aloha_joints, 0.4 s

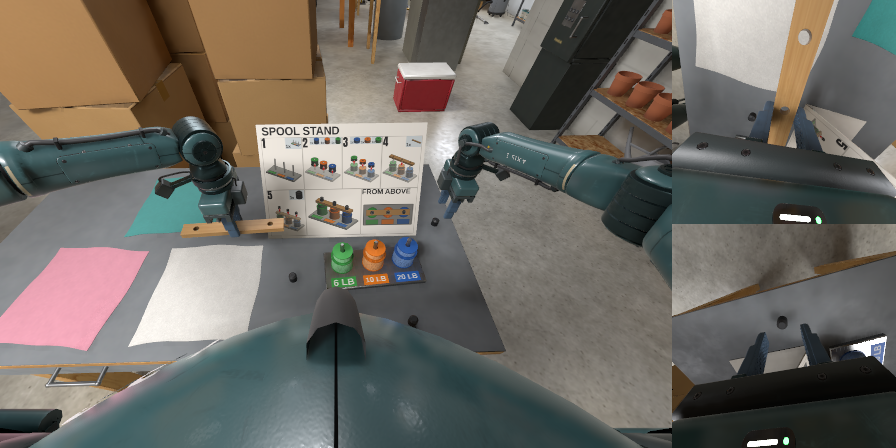R joints 75 33 -93 53 -94 73 111, 589 -300 880, 1 0 -100, -100 -1 -1, 45. L joints 84 47 -97 99 84 -80 -31, 466 223 951, 0 1 -100, 99 10 0, 29. Torso joints 467. Base. Head 0 50. Camera 106 0 1390, 64 0 -77, 0 -100 0
[1.471, 0.825, -1.700, 1.734, 1.467, -1.394, -0.543, 0.27, 1.313, 0.582, -1.618, 0.930, -1.642, 1.282, 1.929, 0.41, 0.467, 0.000, 0.000, 0.000, 0.000, 0.879]

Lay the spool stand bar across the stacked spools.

[1.479, 0.635, -1.702, 1.711, 1.470, -1.408, -0.378, 0.21, 1.305, 0.568, -1.618, 0.911, -1.642, 1.275, 1.928, 0.39, 0.465, 0.000, 0.000, 0.000, 0.000, 0.876]
